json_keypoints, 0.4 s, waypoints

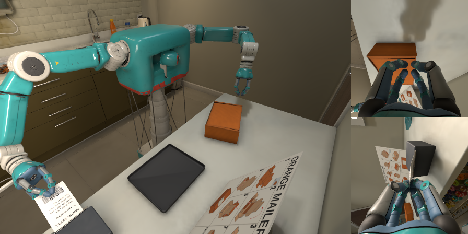R 322 -727 915, 95 18 -27, -32 66 -68, 0, tips 0 -5 124, 6 0 122, 0 6 123, -6 0 123. L 498 144 936, 12 -30 -95, 43 88 -22, 14, tips 0 14 123, 14 0 123, 0 -14 123, -14 0 123. Base. Camera 795 -690 1377, -55 60 -58, 75 66 -3
{"right": {"points": [208.4, -749.2, 946.5, 325.1, -733.6, 921.4, 318.7, -720.5, 907.8], "thumb": [0.0, -5.4, 123.6], "index": [6.4, 0.0, 122.1], "middle": [0.0, 6.0, 122.8], "ring": [-6.2, 0.0, 123.3]}, "left": {"points": [484.0, 179.2, 1049.7, 505.1, 158.5, 932.2, 490.7, 128.7, 939.7], "thumb": [0.0, 13.8, 123.2], "index": [13.6, 0.0, 122.8], "middle": [0.0, -13.5, 123.4], "ring": [-13.7, 0.0, 122.8]}, "base": [0.0, 0.0, 0.000]}

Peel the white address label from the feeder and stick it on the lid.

{"right": {"points": [211.8, -733.3, 958.6, 328.4, -716.7, 933.4, 321.9, -703.6, 919.8], "thumb": [0.0, 10.8, 113.9], "index": [-13.0, -1.0, 109.0], "middle": [0.0, -14.3, 108.6], "ring": [16.0, 0.0, 107.1]}, "left": {"points": [483.6, 179.3, 1049.8, 504.8, 158.6, 932.3, 490.4, 128.9, 939.9], "thumb": [0.0, 13.7, 123.3], "index": [14.0, 0.0, 122.9], "middle": [0.0, -13.4, 123.4], "ring": [-14.0, 0.0, 122.9]}}
